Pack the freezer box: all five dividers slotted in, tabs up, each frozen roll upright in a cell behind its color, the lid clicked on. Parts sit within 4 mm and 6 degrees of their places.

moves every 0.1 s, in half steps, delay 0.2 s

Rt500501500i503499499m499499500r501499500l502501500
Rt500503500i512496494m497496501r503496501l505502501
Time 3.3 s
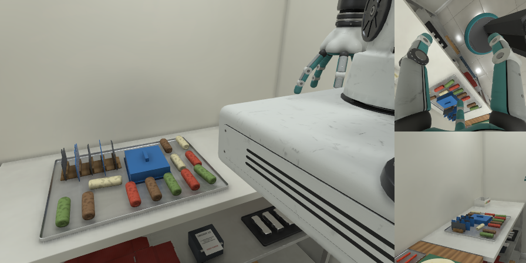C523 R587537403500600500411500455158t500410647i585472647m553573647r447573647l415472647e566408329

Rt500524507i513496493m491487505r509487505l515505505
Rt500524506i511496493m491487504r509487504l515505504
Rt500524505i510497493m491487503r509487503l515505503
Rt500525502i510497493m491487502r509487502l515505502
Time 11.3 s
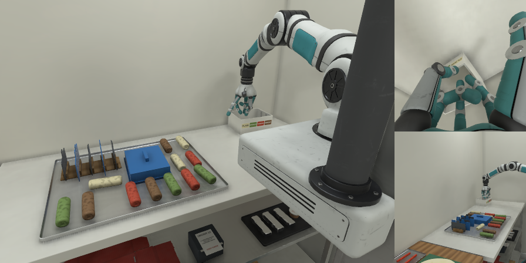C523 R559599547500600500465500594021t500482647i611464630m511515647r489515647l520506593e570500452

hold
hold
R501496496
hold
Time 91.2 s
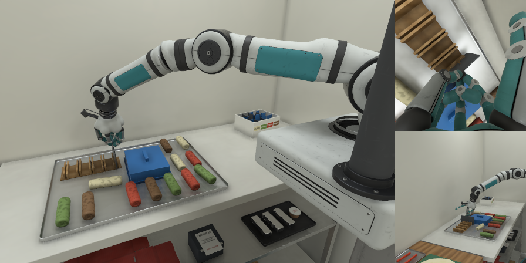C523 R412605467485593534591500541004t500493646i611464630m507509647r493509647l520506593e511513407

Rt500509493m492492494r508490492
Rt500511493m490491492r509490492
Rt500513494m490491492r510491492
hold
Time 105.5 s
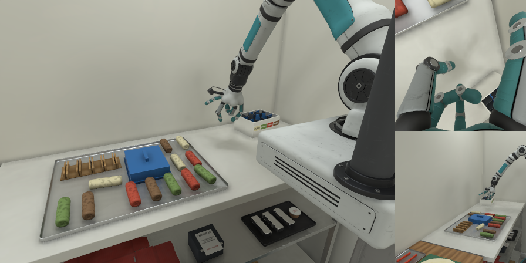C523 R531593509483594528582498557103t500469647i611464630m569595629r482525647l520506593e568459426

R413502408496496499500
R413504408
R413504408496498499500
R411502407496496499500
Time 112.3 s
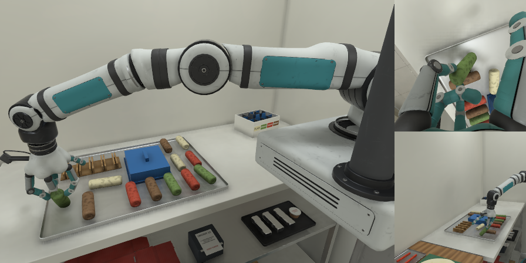C523 R398605391492599515575496566095t500475647i611464630m569595629r485520646l520506593e503518376

R504442536501490498500
R507428539498484499500
R515438529498482499500
R523458519499484497500
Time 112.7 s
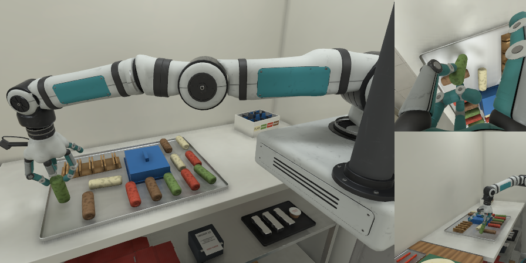C523 R396599396493599516573495568095t500475647i611464630m569595629r485520646l520506593e503525380

R523462513498486499500
R521462512498486499500
R520460514500486500500
R533464527499478497500
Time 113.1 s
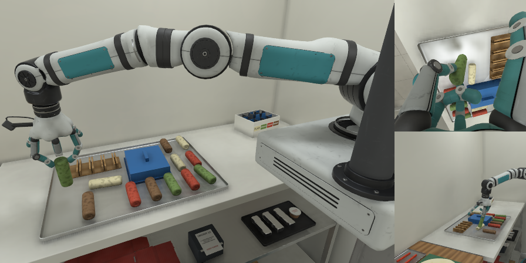C523 R399587403492599513564495577095t500475647i611464630m569595629r485520646l520506593e505509383

R554466545497468497500
R571470561497460497500
R586478574497456497500
R594488581496452494500
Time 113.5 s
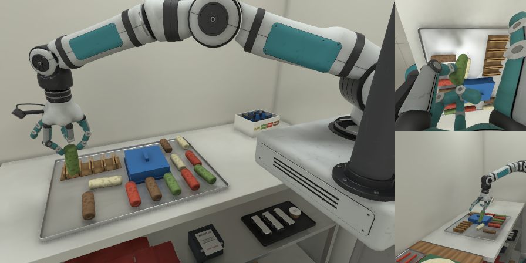C523 R404580408491599510551495586095t500475647i611464630m569595629r485520646l520506593e510493386

R597494585496450494500
R597494585498450495500
R599494584498450493500
R599494584498450493500
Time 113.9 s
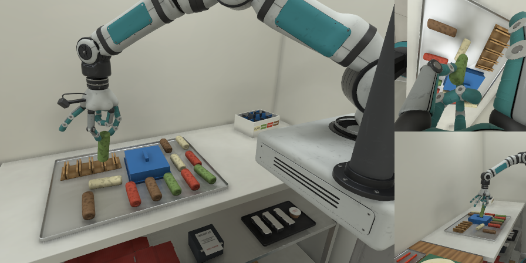C523 R426576427492600504513498599095t500475647i611464630m569595629r485520646l520506593e522476395

R597492583500450494500
R597492583500450494500
R599494584501450492500
R599494584503450492500
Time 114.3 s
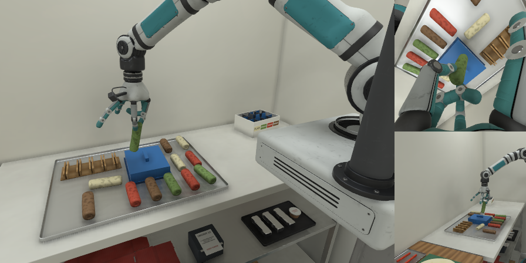C523 R445576443494600500480499598095t500475647i611464630m569595629r485520646l520506593e532468403

R599494584503450492500
R600494582503450492500
R600492582502450494500
R602494582504450495500
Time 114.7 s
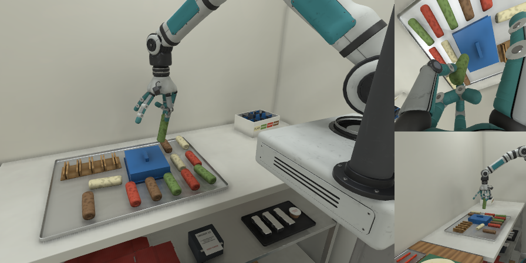C523 R469575464500600500440500580095t500475647i611464630m569595629r485520646l520506593e541464410

R601494584506450496500
R600494582505450493500
R602494582505450493500
R601494584506452496500
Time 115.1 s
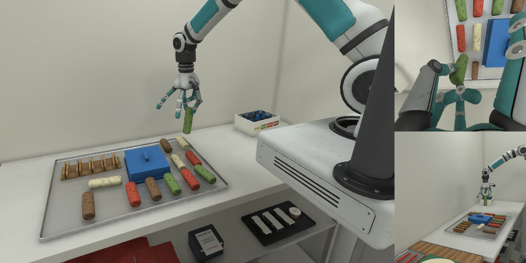C523 R491574483503600503414501552095t500475647i611464630m569595629r485520646l520506593e550461416

R603494585508452496500
R604494583506450496500
R602492582505450498500
R603494585507450498500
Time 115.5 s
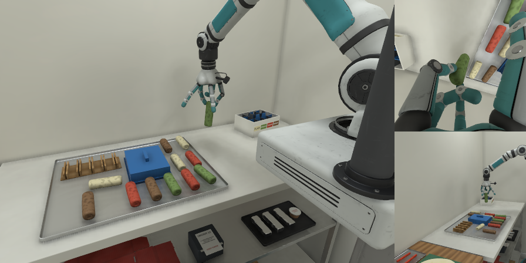C523 R514573502504600508401503517095t500475647i611464630m569595629r485520646l520506593e559460422

R603494585507450498500
R603494585507450498500
R605494586508450501500
R605494586508450501500
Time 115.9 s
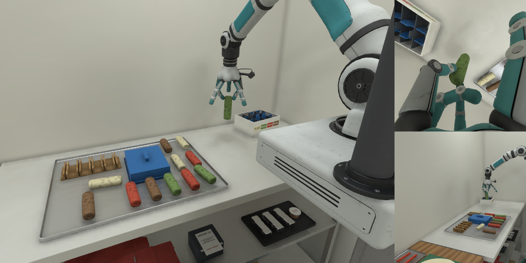C523 R536572521501599513402504478095t500475647i611464630m569595629r485520646l520506593e569462429

R603494585506450500500
R599496584506454500500
R587498575506464502500
R571500561504474501500
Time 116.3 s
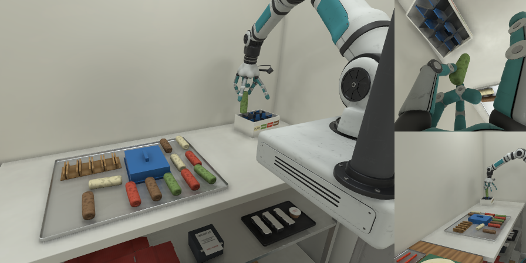C523 R559572541495598517418505444095t500475647i611464630m569595629r485520646l520506593e579468438

R547500539503486499500
R525500520503496499500
R511498506
hold
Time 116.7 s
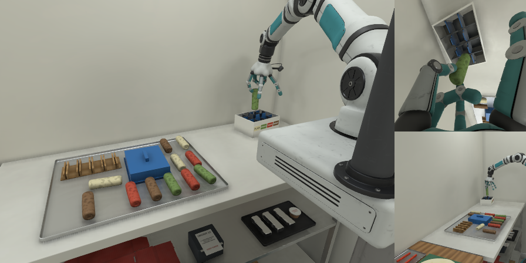C523 R575572555490598517431506428095t500475647i611464630m569595629r485520646l520506593e587478447

hold
hold
hold
R500498496
